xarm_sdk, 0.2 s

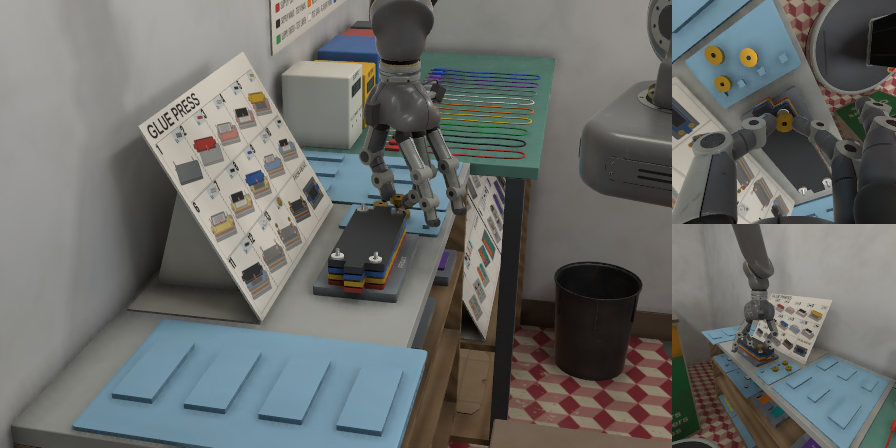R 471 27 90, 0 0 -100, -97 26 0, 18, tips 0 -21 175, 30 95 176, 0 20 177, -30 96 176. Base. Camera -162 1225 616, 49 -78 -39, -85 -52 -1
arm.set_servo_cartesian([471.0, 26.6, 90.2, 180.0, -0.2, -104.9])
arm.set_gripper_position(102)
arm.move_thumb(0.0, -21.3, 174.9)
arm.move_index(30.3, 94.9, 176.4)
arm.move_middle(0.0, 20.3, 177.1)
arm.move_ring(-30.3, 96.0, 175.7)
base.move(0.0, 0.0, 0.0)

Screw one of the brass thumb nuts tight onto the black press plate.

arm.set_servo_cartesian([471.0, 26.6, 85.1, 180.0, -0.2, -104.9])
arm.set_gripper_position(21)
arm.move_thumb(0.0, -9.3, 170.6)
arm.move_index(30.3, 94.5, 176.6)
arm.move_middle(0.0, 1.1, 169.7)
arm.move_ring(-30.3, 95.6, 175.9)
base.move(-0.1, 0.0, 0.0)
